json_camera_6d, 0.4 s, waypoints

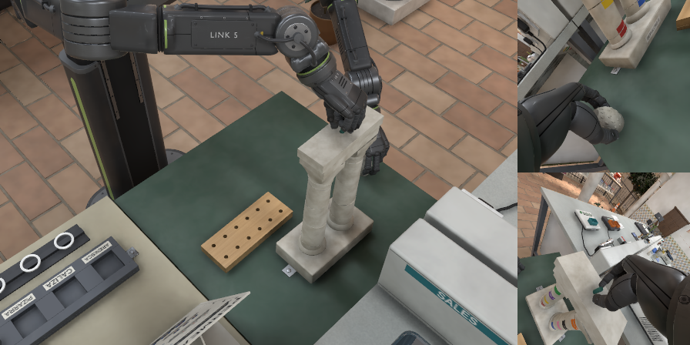R 145 -81 966, 0 65 76, 93 29 -24, 7, tips 13 26 104, 13 53 105, 5 37 59, -9 34 53, -19 34 47. L 256 -20 1360, 0 64 77, -32 -73 60, 36, tips 12 -12 105, 20 -60 106, 6 -61 106, -8 -34 55, -18 -33 50. Base. Camera 1067, 0 -63 -77
{"right": {"position": [0.145, -0.081, 0.966], "rotation": [0.376, -0.707, 0.599, 0.927, 0.289, -0.241], "gripper": 0.007, "thumb": [0.013, 0.026, 0.104], "index": [0.013, 0.053, 0.105], "middle": [0.005, 0.037, 0.059], "ring": [-0.009, 0.034, 0.053], "little": [-0.019, 0.034, 0.047]}, "left": {"position": [0.256, -0.020, 1.360], "rotation": [-0.949, 0.245, -0.200, -0.317, -0.732, 0.603], "gripper": 0.036, "thumb": [0.012, -0.012, 0.105], "index": [0.020, -0.060, 0.106], "middle": [0.006, -0.061, 0.106], "ring": [-0.008, -0.034, 0.055], "little": [-0.018, -0.033, 0.050]}, "base": [0.000, 0.000, 0.000]}

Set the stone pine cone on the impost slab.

{"right": {"position": [0.145, -0.089, 0.957], "rotation": [0.376, -0.707, 0.599, 0.927, 0.289, -0.241], "gripper": 0.007, "thumb": [0.013, 0.026, 0.104], "index": [0.012, 0.053, 0.105], "middle": [0.005, 0.037, 0.061], "ring": [-0.008, 0.034, 0.055], "little": [-0.018, 0.034, 0.048]}, "left": {"position": [0.256, -0.030, 1.348], "rotation": [-0.949, 0.246, -0.199, -0.316, -0.733, 0.602], "gripper": 0.020, "thumb": [0.014, -0.027, 0.102], "index": [0.019, -0.054, 0.104], "middle": [0.005, -0.054, 0.103], "ring": [-0.008, -0.034, 0.051], "little": [-0.017, -0.033, 0.046]}, "base": [0.000, 0.000, 0.000]}
